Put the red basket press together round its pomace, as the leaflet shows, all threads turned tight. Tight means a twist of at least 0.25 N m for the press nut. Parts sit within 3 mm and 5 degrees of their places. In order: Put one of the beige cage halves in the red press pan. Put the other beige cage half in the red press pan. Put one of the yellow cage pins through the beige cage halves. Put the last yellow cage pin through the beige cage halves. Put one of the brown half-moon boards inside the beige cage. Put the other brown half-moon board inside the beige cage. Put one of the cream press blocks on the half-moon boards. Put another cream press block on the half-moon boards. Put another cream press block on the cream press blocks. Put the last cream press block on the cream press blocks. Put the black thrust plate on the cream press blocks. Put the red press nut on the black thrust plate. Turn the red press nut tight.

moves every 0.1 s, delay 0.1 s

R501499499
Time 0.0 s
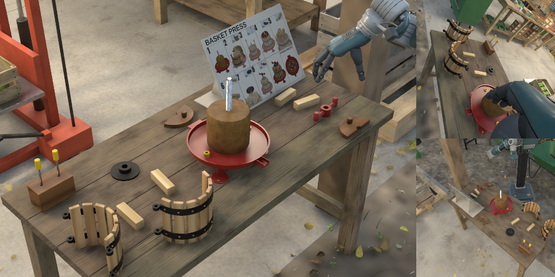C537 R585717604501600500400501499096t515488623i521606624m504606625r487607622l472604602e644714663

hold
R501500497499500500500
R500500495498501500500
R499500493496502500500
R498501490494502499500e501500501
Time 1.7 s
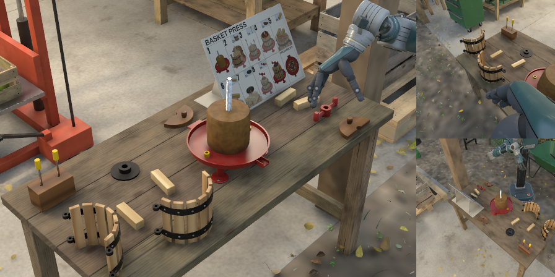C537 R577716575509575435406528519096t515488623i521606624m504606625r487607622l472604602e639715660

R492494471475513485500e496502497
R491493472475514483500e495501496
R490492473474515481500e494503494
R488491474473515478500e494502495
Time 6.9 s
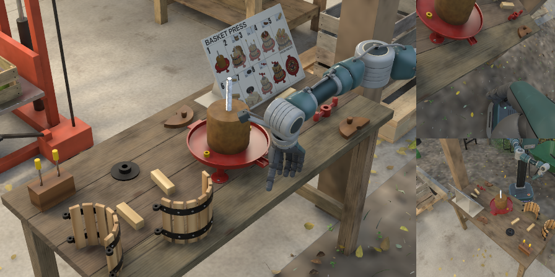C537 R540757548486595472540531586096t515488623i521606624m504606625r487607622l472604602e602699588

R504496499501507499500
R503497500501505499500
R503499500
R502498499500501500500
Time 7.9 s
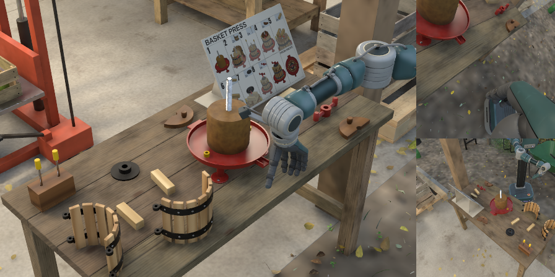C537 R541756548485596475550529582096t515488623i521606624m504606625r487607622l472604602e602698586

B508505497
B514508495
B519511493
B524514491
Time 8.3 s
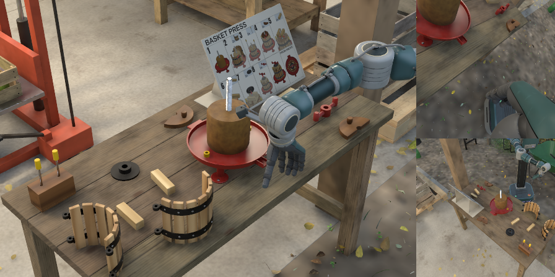C537 R538755548485596475550530581096t515488623i521606624m504606625r487607622l472604602e600698585

B529516489
B533519488
B536521486
B540523485
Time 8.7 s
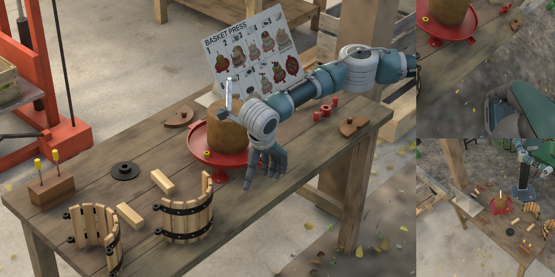C537 R526756546484596475553530580096t515488623i521606624m504606625r487607622l472604602e589698581

B543524484
B546526483
B548527481
B550528481
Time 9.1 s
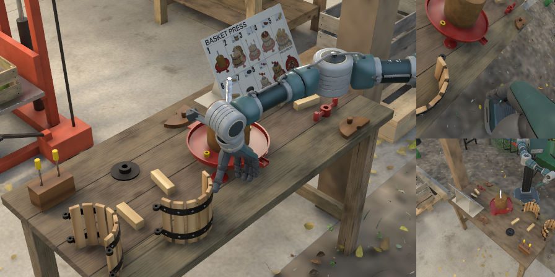C537 R507756544483596476557530577096t515488623i521606624m504606625r487607622l472604602e572698576

B550529481
B551529481
B551529481
B550528481
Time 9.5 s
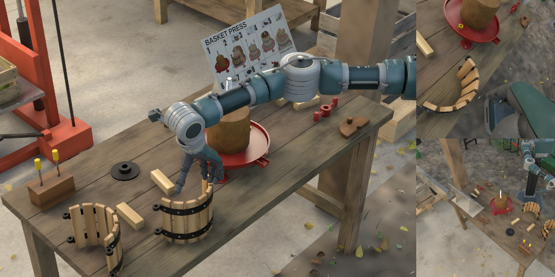C537 R485756543482596477561529574096t515488623i521606624m504606625r487607622l472604602e551698571

B549528481
B547527482
B545525483
B541524484
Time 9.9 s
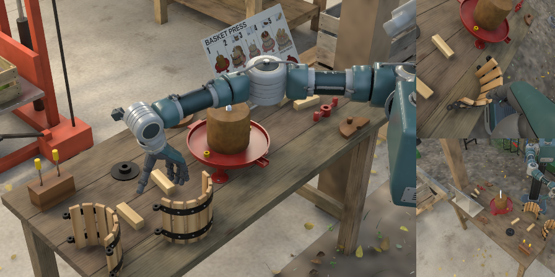C537 R463756543480596478565529570096t515488623i521606624m504606625r487607622l472604602e531698568

B538522486
B535520487
B531517489
B526515490
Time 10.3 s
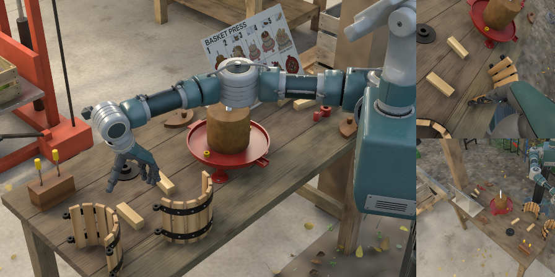C537 R445755544479596479568529567096t515488623i521606624m504606625r487607622l472604602e515698566

B521512492
B516510493
B511507496
B506503498
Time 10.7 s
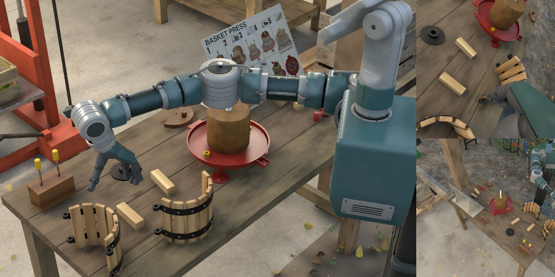C537 R436756545479596480570529565096t515488623i521606624m504606625r487607622l472604602e505698566

hold
hold
hold
hold
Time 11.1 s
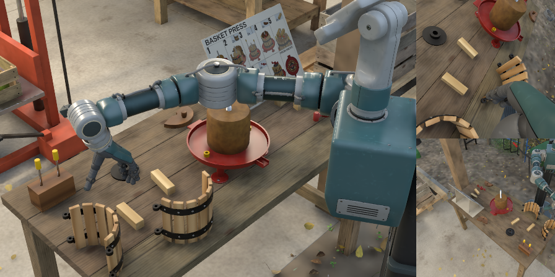C537 R434755546479596480570529565096t515488623i521606624m504606625r487607622l472604602e504698566

hold
hold
hold
hold
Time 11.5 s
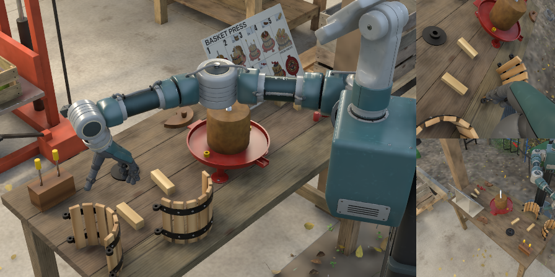C537 R434756546479596480570529565096t515488623i521606624m504606625r487607622l472604602e504698565

Rr500499500
Ri501500500m501500500r500480501l501492504
Ri502500500m502500500r501448487l503463506
Ri502500500r502438457l507439486
Rr502459447l506448460
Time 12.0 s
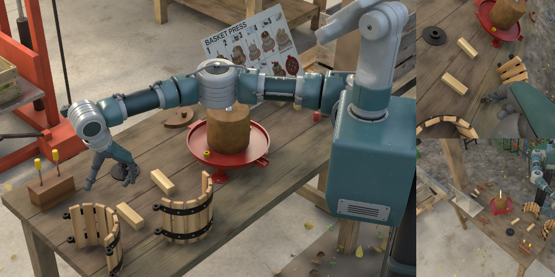C537 R434756546479596480570529565096t515488623i523605624m505606625r488566616l474578609e504698565

Rl504474456
Rr501499488
Rr501500498
R501501499t500502501i500494501m500497500r500500497l500501495
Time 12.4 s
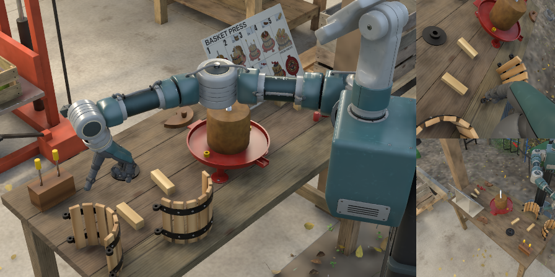C537 R434756546479596480570529565096t515488623i523606624m506606625r490540570l479538564e504698565

R501508499t500508501i500489501m500492500
R501516498t500511501i501486501m500488500
R501525498t500512501i501488500m500488500
R502531498501499500500t500512500i500489500m500488500
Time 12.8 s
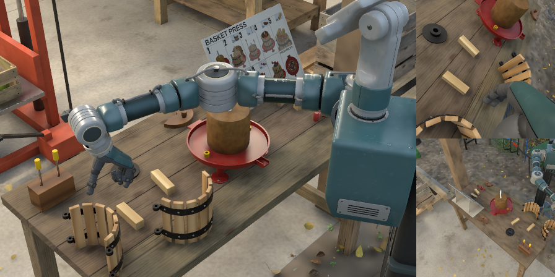C537 R434759546479596480570530565086t515495624i523594626m506598625r490540567l478539560e504700565

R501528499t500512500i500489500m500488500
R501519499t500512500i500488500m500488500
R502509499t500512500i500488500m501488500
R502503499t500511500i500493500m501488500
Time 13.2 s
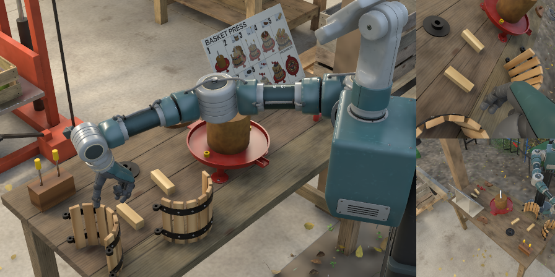C537 R434771545479596480570529566056t515510625i524579626m506583625r490540566l478539560e504706563

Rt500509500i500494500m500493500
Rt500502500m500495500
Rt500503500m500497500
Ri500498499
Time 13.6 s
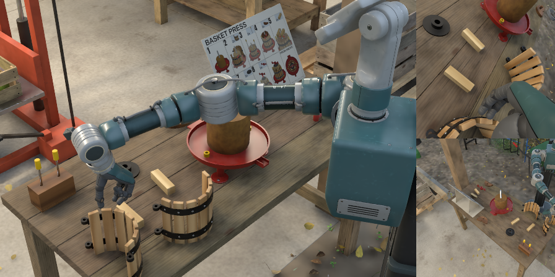C537 R434772545479596480570529566035t515521625i524570626m506572625r490540566l478539560e504707563

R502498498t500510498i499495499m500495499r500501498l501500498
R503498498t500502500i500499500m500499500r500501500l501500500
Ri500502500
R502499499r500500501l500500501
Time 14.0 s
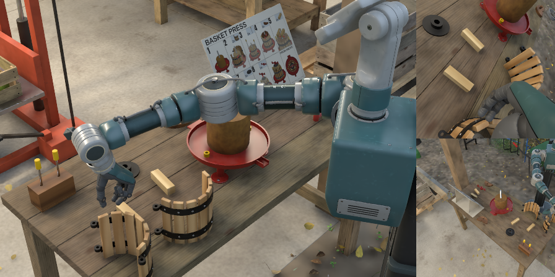C537 R434771545479596480570529566026t515526624i523567625m507568625r490540566l479539559e504707563

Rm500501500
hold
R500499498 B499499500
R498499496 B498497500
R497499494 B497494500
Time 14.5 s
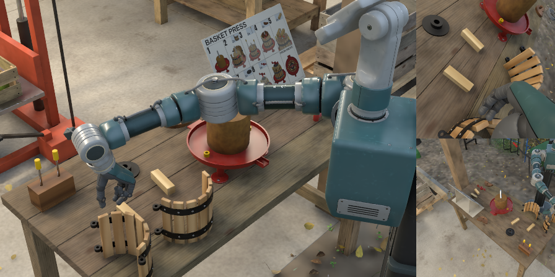C537 R434771545479596480570529566030t515524625i524570625m507569625r490540566l479539560e504707563

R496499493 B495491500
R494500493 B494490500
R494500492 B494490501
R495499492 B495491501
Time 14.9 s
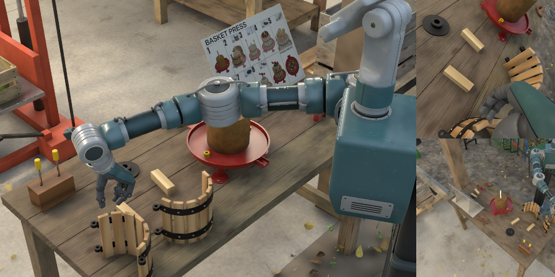C537 R434771545479596480570529566030t515524625i524570625m507569625r490540566l479539560e506707558

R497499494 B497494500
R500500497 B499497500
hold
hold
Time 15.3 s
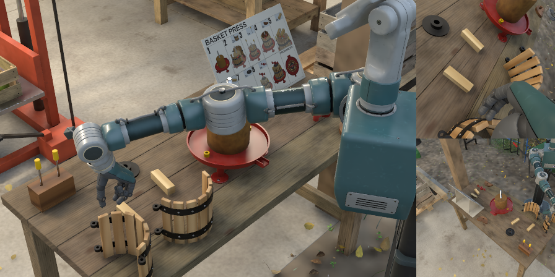C537 R435771545479596480570529566030t515524625i524570625m507569625r490540566l479539560e507707552

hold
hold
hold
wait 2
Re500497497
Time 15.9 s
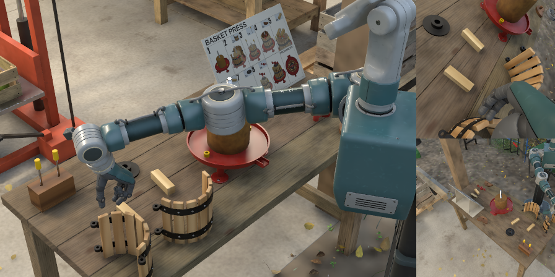C537 R434771545479596480570529566030t515524625i524570625m507569625r490540566l479539560e507707552

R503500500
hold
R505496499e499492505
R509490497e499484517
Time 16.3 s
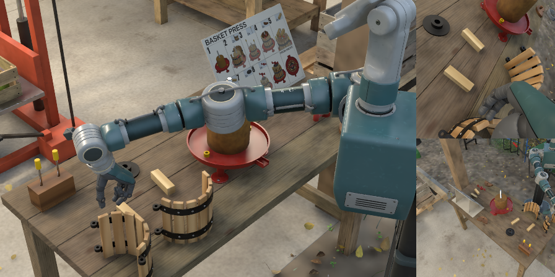C537 R434771545479596480570529566030t515524625i524570625m507569625r490540566l479539560e507706552

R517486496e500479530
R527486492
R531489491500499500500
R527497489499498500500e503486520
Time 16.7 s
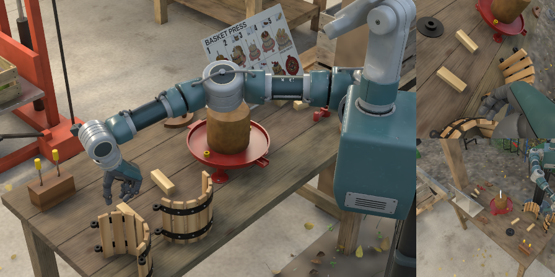C537 R439767543478596481570529566030t515524625i524570625m507569625r490540566l479539560e508697565

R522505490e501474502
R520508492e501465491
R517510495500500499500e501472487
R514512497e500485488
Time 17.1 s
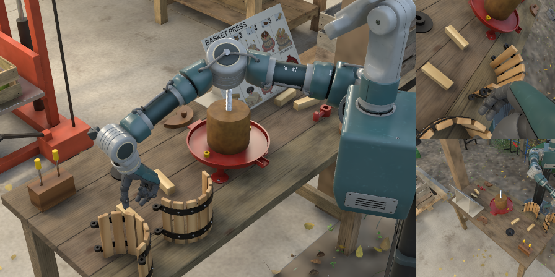C537 R450768539478595480568530567030t515524625i524570625m507569625r490540566l479539560e509685569

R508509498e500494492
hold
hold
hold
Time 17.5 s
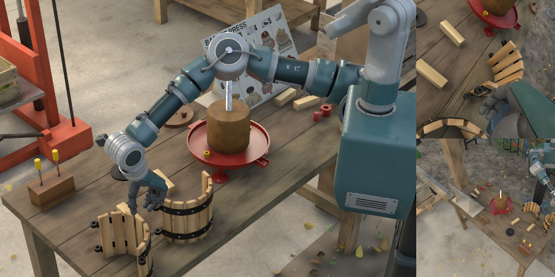C537 R454771538479596479568529567030t515524625i524570625m507569625r490540566l479539560e510680566

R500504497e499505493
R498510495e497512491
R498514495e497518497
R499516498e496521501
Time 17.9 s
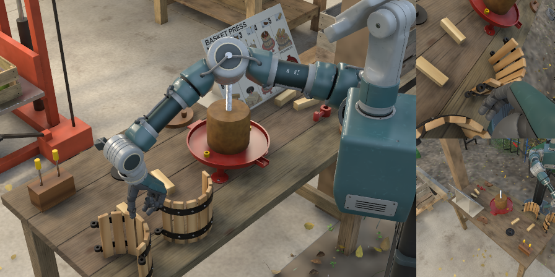C537 R453774537479596479568529567030t515524625i524570625m507569625r490540566l479539560e509682564

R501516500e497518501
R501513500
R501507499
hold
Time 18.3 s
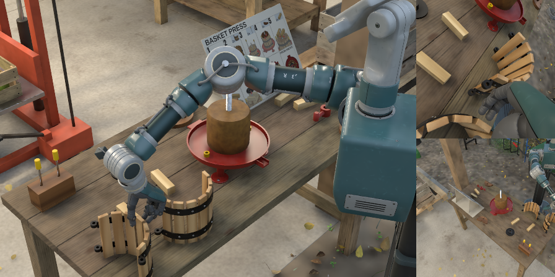C537 R453781537479596479568529567030t515524625i524570625m507569625r490540566l479539560e508689565

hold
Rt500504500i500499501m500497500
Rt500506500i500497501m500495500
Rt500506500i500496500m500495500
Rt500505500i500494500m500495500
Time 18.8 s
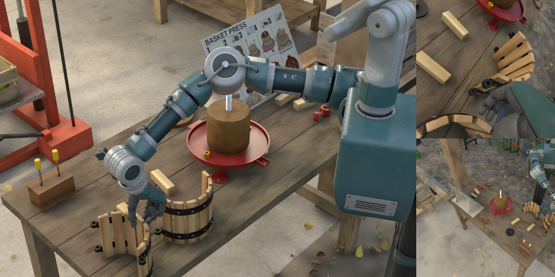C537 R453781537479596479568529567025t515527625i524569626m507567625r490540566l479539560e508689565

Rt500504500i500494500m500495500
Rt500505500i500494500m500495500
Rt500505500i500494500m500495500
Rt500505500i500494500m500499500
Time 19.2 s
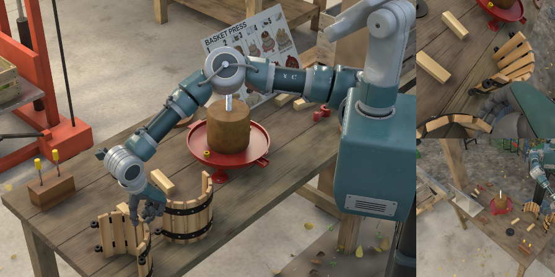C537 R453781537479596479568529567013t515533625i524561626m507560625r490540566l479539560e508689565

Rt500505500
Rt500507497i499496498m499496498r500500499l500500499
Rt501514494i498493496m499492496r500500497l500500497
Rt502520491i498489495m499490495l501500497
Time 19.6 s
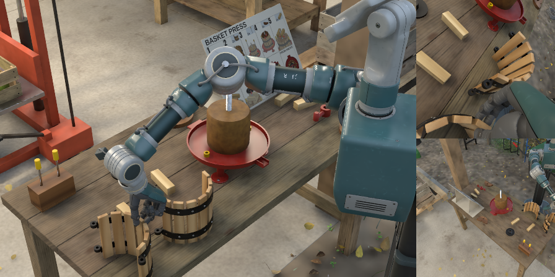C537 R453781537479596479568529567008t515536625i524559626m506559625r490540566l479539560e508689565

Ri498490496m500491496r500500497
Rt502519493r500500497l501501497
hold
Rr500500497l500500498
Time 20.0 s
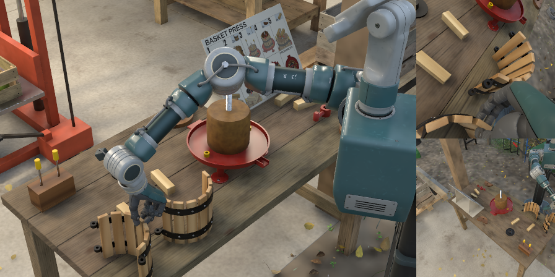C537 R453781537479596480569529567006t515537624i524558625m506558625r490540563l479539557e508689565

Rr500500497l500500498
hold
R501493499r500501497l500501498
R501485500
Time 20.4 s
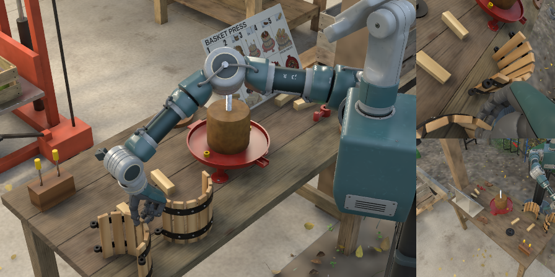C537 R453781537479596480569529567006t515537624i523558625m507558625r490540559l479540553e508689564

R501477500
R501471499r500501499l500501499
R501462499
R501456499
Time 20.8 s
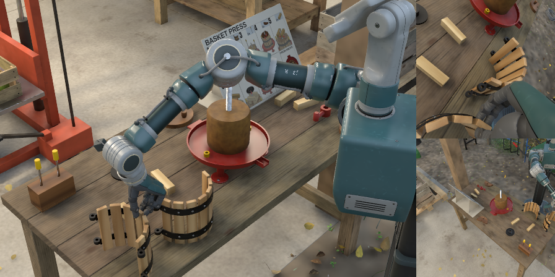C537 R453772537479596480568529567006t515537624i523558625m507558625r490541557l478541552e509683566

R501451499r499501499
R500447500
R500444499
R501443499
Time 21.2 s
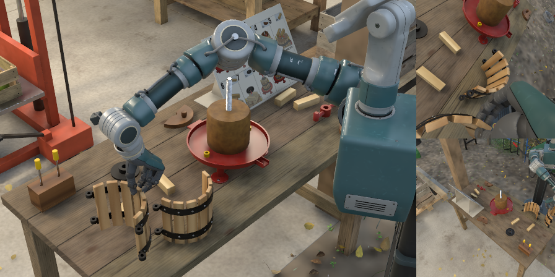C537 R453755537479596479568529567006t515537624i523558625m507558625r490542556l478542551e513672568

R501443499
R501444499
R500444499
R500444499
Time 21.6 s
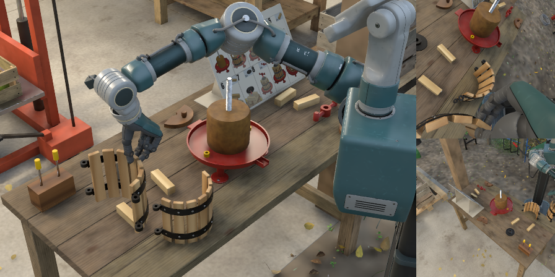C537 R453730537479596479568529567006t515537624i523558625m507558625r490542556l478542551e517662568

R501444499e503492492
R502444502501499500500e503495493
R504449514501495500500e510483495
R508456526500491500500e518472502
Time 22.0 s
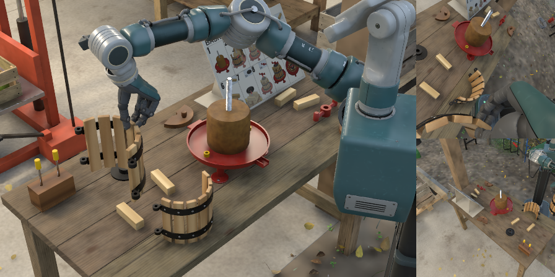C537 R453705537480596479568529567006t515537624i523558625m507558625r490542556l478542551e519657565

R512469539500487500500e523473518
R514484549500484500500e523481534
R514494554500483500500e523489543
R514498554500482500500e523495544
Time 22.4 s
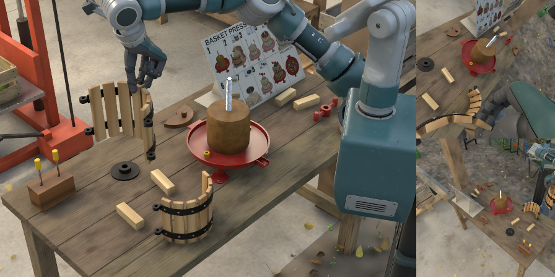C537 R457689550483596477556529577006t515537624i523558625m507558625r490542556l478542551e528646572

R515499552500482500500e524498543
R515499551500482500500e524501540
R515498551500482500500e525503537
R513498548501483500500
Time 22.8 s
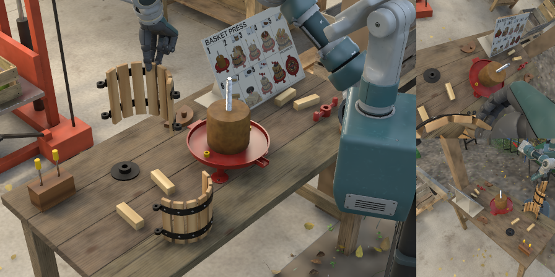C537 R464689577491596472530529591006t515537624i523558625m507558625r490542556l478542551e540644592

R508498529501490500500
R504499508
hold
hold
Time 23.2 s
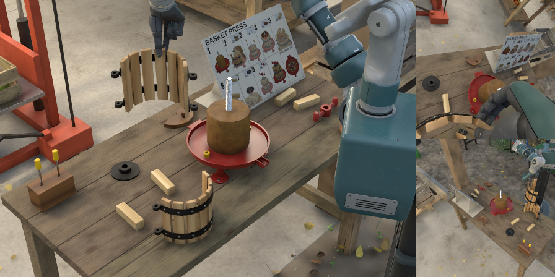C537 R468689592495596472516529595006t515537624i523558625m507558625r490542556l478542551e547646601

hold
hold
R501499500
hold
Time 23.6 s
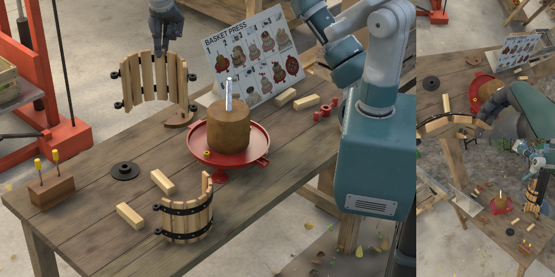C537 R468689591495596472516528595006t515537624i523558625m507558625r490542556l478542551e547646601

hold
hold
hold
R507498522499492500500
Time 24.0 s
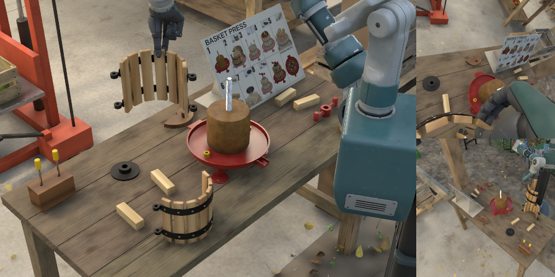C537 R468689591495596472516528595006t515537624i523558625m507558625r490542556l478542551e547646601

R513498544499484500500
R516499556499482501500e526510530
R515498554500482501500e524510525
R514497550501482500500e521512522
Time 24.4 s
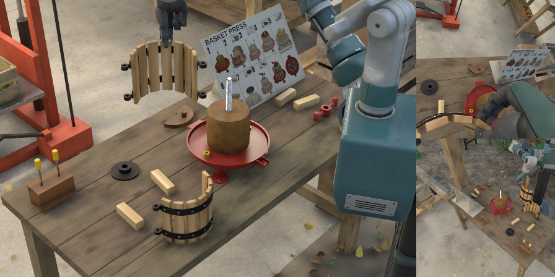C537 R471689604500596471501529596006t515537624i523558625m507558625r490542556l478542551e555649610

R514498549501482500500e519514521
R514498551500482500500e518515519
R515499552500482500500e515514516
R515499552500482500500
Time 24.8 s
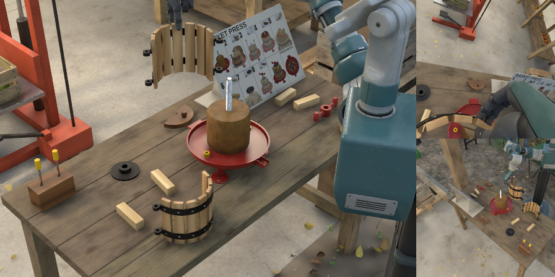C537 R478689628507596472475528593006t515537624i523558625m507558625r490542556l478542551e564654619

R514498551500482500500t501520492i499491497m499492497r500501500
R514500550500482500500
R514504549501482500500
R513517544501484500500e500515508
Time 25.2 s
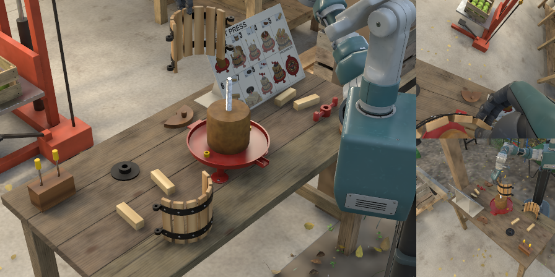C537 R485689654514596475449529581006t515537624i524558625m507558625r490543556l478542551e568660624

R511530536500486500500e502517508
R507542522500491500500e506521510
R504550509500496500500
R502553501
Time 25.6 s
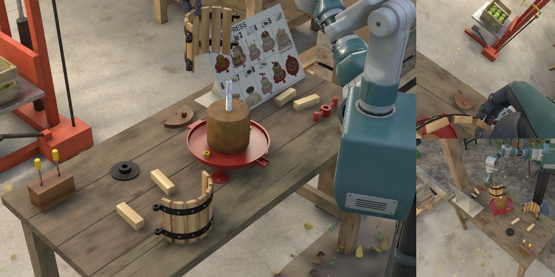C537 R490699670519596479434528570006t515537624i524558625m506558625r490543556l478542551e570668628

R502553498
R502554497
R501554497
R501554498
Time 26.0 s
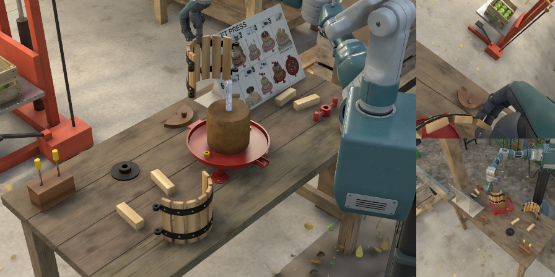C537 R490726672519596479433528569006t515537624i524558625m506558625r490543556l478542551e575678633

R501552498
R504547495
R506539493
R508527491500500501500
